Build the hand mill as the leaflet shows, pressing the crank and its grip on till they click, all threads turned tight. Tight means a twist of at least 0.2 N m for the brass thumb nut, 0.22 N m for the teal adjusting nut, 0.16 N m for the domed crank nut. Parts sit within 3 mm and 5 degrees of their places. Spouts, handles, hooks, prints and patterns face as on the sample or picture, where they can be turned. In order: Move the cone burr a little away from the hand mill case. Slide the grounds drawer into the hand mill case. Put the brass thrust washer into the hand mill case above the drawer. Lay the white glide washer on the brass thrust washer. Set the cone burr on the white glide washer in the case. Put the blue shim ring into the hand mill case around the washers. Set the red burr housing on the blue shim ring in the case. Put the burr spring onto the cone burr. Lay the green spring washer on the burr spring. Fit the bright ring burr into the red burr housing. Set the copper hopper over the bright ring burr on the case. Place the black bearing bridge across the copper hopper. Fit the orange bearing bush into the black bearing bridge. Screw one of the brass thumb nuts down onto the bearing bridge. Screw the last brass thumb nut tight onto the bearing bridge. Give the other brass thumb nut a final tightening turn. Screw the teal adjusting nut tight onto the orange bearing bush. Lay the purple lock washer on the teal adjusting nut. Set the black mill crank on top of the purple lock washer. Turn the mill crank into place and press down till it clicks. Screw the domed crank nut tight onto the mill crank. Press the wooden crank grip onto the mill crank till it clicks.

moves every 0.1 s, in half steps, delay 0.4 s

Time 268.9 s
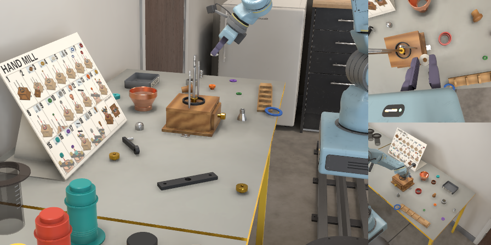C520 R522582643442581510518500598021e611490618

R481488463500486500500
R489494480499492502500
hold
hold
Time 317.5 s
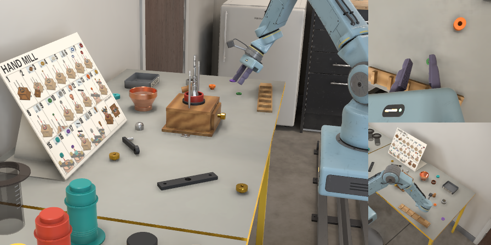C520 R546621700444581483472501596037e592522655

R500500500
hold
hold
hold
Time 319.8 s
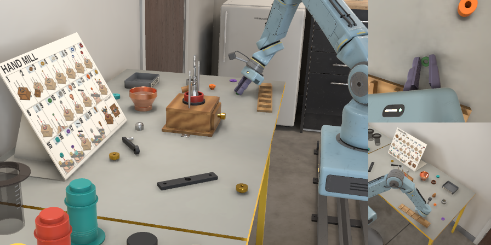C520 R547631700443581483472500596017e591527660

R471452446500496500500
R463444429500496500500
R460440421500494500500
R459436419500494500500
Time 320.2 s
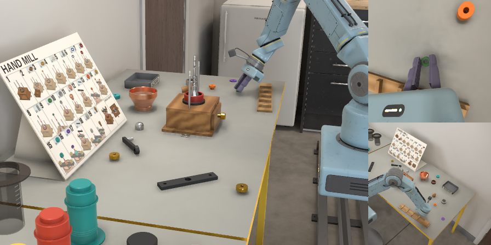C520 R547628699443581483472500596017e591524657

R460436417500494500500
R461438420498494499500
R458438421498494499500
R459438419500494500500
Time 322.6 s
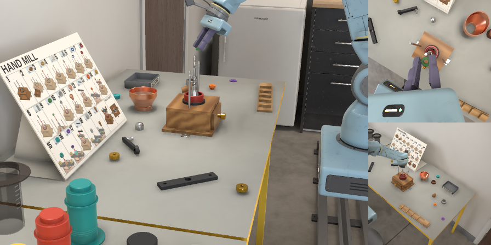C520 R509574621447581474455500589017e598492603

R482516490
R492518494
R497518497
R500516500
R500510500501500498500
hold
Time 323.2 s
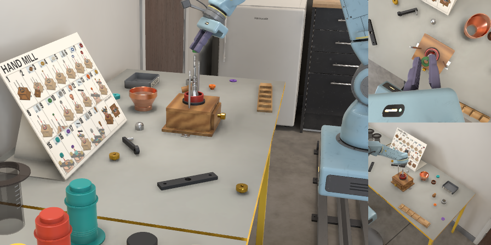C520 R506576620447581474455500589017e596493603

R500500500
hold
hold
hold
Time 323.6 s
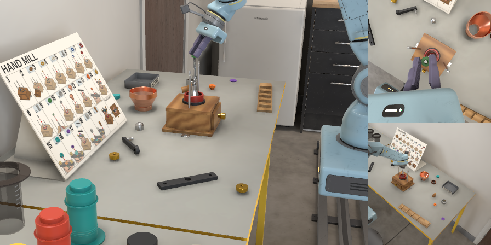C520 R506580619447581474455500589017e594494604

R500516500
R500532500
R500550500
R500558500
R500550500
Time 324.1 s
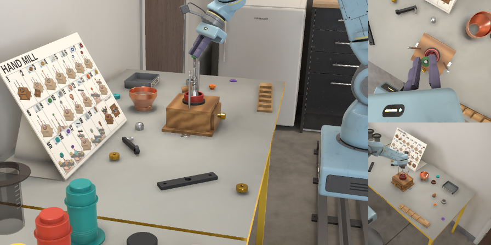C520 R506580619448581474455500589017e594494604

R502534501
R502514501
R500504500
hold
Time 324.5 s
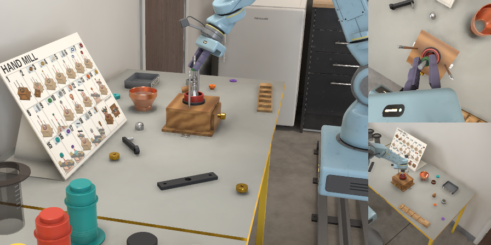C520 R505591619448581474455500589017e589496607

hold
R500500500500500500512
hold
hold
hold
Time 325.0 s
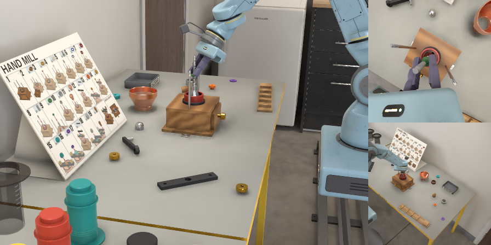C520 R506594619448581474455500589017e587498608

hold
hold
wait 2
R502498501
R504490506
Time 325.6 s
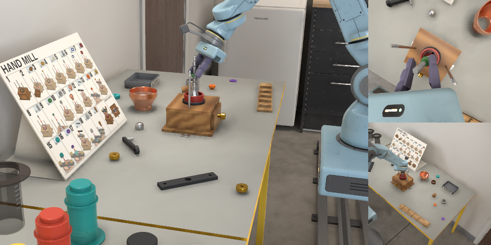C520 R506594619448581474455500589029e587498608

R510476513
R521458518
R528448525500506500533
R533444545500514500500
R533450569500522500500
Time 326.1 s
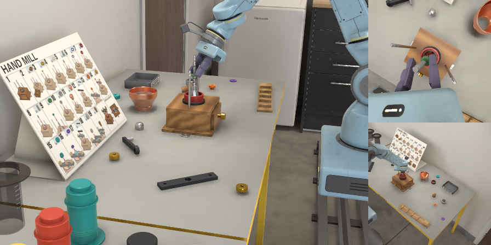C520 R506593620448581474455500589029e588497608

R529466593500530500500
R521488607500534500500
R514508613500534500500
R509522613500534500500
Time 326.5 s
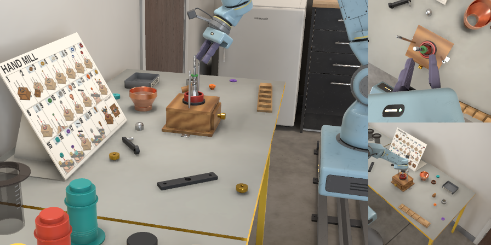C520 R511582626446581476459500591037e596494606

R506532612500532500500e474522550
R502538610500532500500
R500544609502534501500
R496548603502534501500
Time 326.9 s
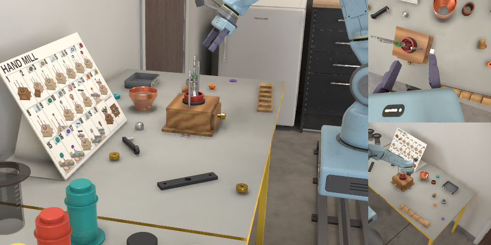C520 R516579648442581489482500598062e598494609

R496550603500534500500
R495554605500534500500
R495556601502534501500
R493556600502534501500
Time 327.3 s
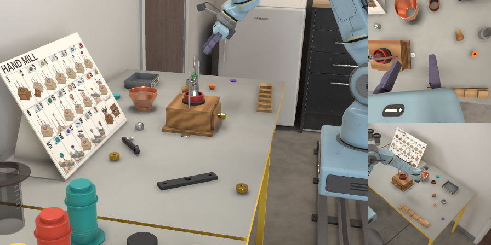C520 R517587672441581504507500600062e591500620

R492556599503534499500
R492558599501532498500
R491560596500532500500
R492556593502532501500
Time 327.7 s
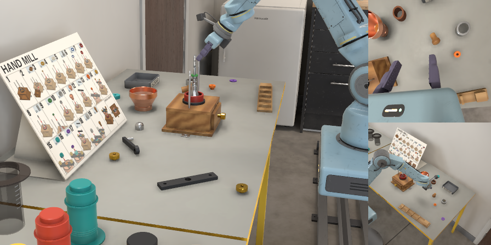C520 R516598695444581518532500595062e582509631

R492546582502528501500
R495536566502522501500
R498524545502516501500
R496514524
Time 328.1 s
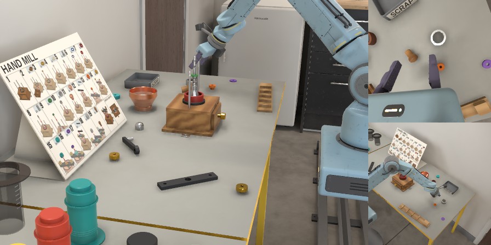C520 R514611716451581531554500584062e571524641

R498506510500504500500
R498502504500502500500
hold
hold
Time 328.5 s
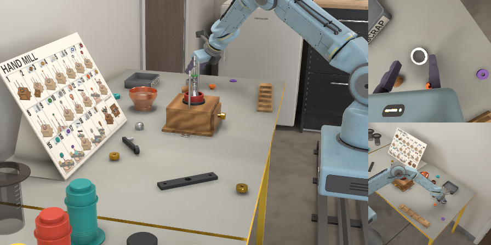C520 R513619731457581540568500573062e564537647

hold
R497508497
R492520494
R489530491
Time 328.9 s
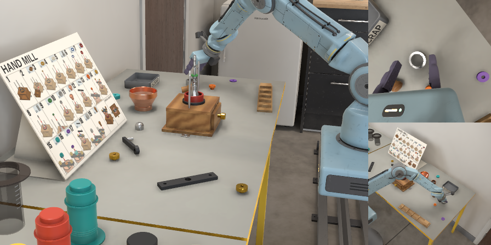C520 R513620733458581541569500572062e563538648

R487534490
R490530493
R495522496500500500460
R499510497500500500460
R500504500500500500460
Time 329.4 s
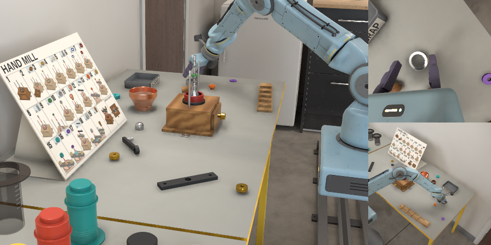C520 R511624731457581541569500572062e562540648

R500500500500500500460
R500500500500500500490
R500500500500500500490
R500498500500500500490
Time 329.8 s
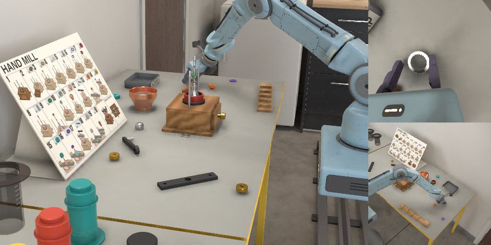C520 R510628730458581541569500572051e561542648

R499486497
R499470493500498500500
R499454473500496500500
R501442452500492500500
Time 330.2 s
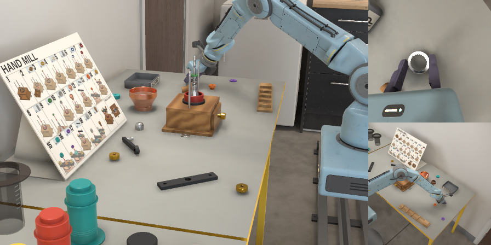C520 R510628730458581541569500572045e561542649

R501434428500488500500
R500432415500488500500e531420448
R502432407500486500500e536422444
R503434403498486499500e534426436
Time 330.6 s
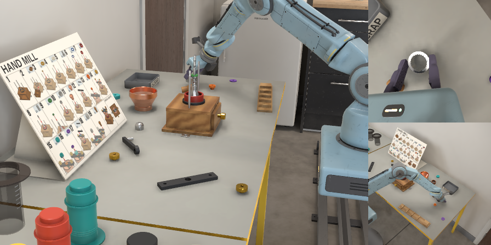C520 R510623728457581540568500573045e562538646

R502438400497486501500e533432434
R500440400500486500500e534438432
R500440400500486500500
R499440397498486499500
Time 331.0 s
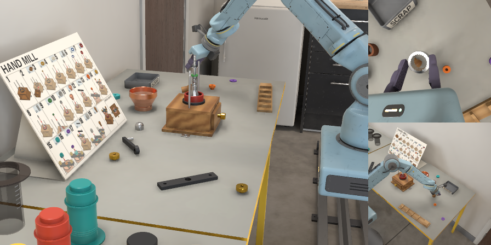C520 R510608711453581536561499579045e568521634

R501444398498486499500
R501446398500486500500
R499446397500486500500
R498448394500486500500
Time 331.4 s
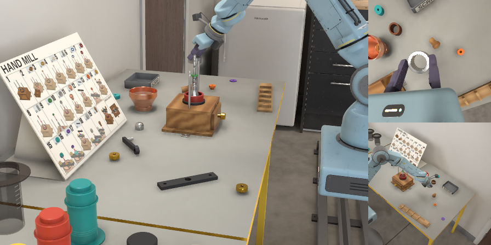C520 R511595689450581531552500585045e576507620

R498452394500486500500
R499452393498486499500
R497456392498486499500
R495462393500486500500
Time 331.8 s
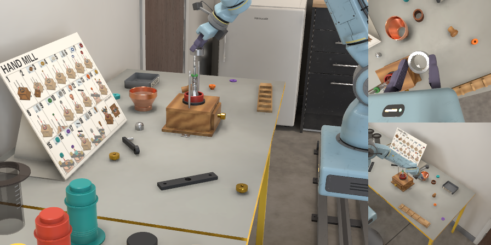C520 R511583666447581525542500591045e586498604

R490474404500488500500
R487492420500490500500
R485506445500492500500
R488510467500494500500
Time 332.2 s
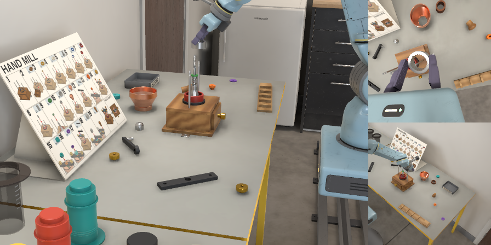C520 R511573643444581519532500595045e597492592

R493508486
hold
hold
hold
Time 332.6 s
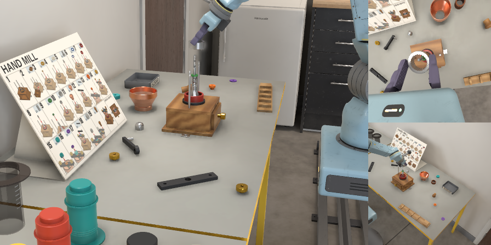C520 R509571626443581515525499597045e602490587

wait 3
R500514500498500499500
R500530500497500497500
R499552502
R498568499
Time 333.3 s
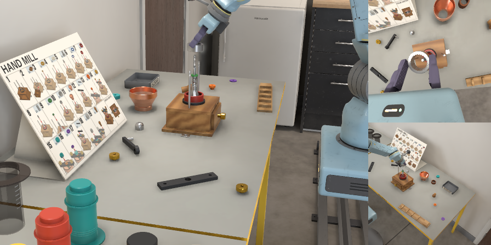C520 R508572624443581514524500597045e601490587

R500572500
R500564500
R502556501
R502546501
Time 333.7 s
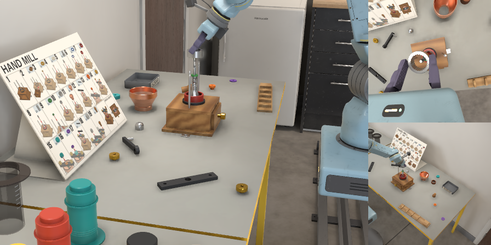C520 R508578624444582513524500597045e597492587

R502540501
R501536498
R501536498
R500532500
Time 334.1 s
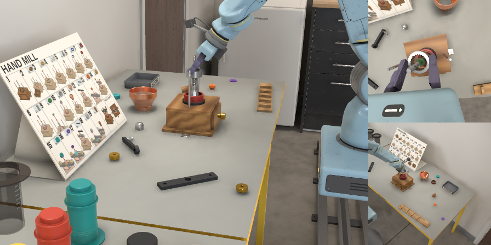C520 R507592624444582514524500597045e590494594

R500528500
R499526497
R499518497
R501510498
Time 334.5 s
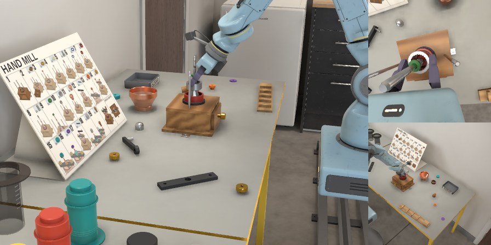C520 R508601624444582514524500597045e588497607

hold
hold
R500502500498500499510
hold
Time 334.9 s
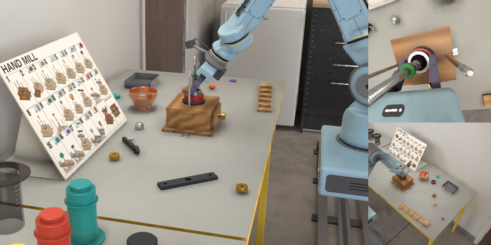C520 R508606624444582514524500597045e586500616

hold
hold
hold
R504494502
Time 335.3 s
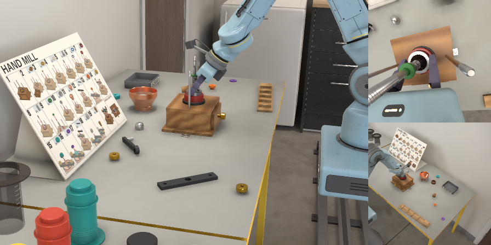C520 R508606624444582513524500597046e586501617

R512482503
R522466501
R528452497500500500469
R525454493500498500500
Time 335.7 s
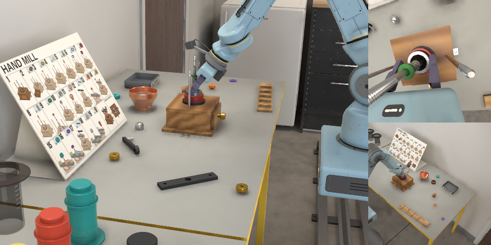C520 R508606624444582513524501597055e586501617

R518462495
R512470499501498498500
R510470498
R512472499501498498500
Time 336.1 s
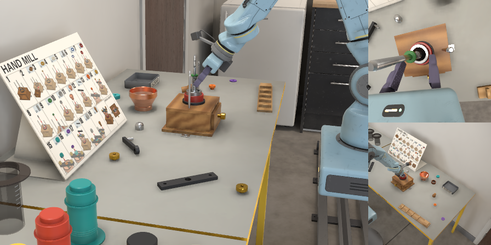C520 R512598624444582513523501597047e592496610

R513472499
R510466498500498500500
R504448500501496498500
R502434501499494497500
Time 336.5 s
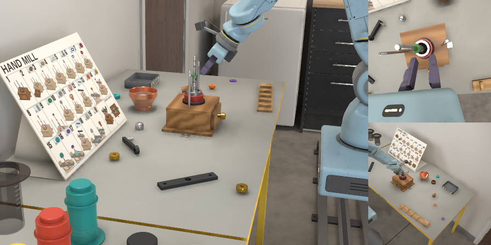C520 R515592623444582512522500598024e597492597

R489434504499494497500
R454446515500494496500
R419466521500492496500
R400502528500490496500
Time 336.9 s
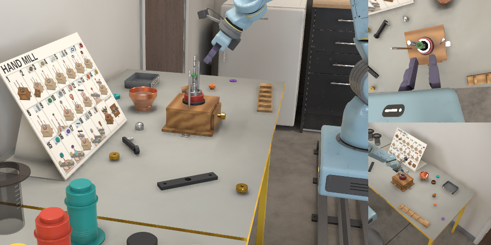C520 R517582623445583511519500598024e602490591

R399530530500490496500
R403550532500492496500
R410560530501492498500
R416568533501490498500
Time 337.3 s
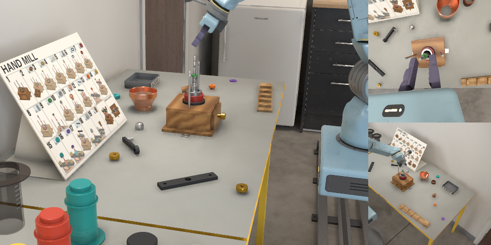C520 R505572626447584507514500599024e599491590

R421576535499490497500
R431582537499492497500
R442586538501492498500
R457580534501492498500
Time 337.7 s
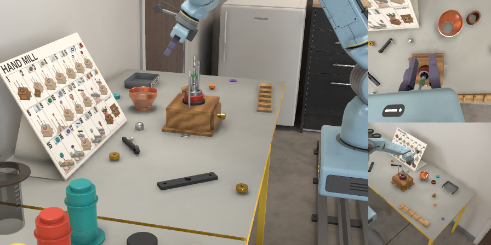C520 R485583633449586504507500600024e577501594

R473568532500494500500
R486546522500496500500
R494528515
R498512505
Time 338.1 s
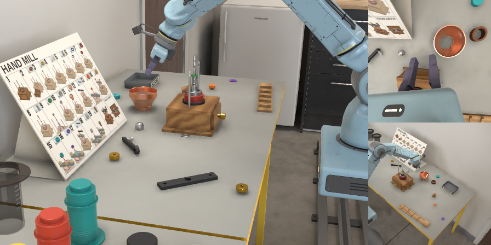C520 R471601640452588501501500600024e559516603

R499504502
R500500500500500500500
hold
hold
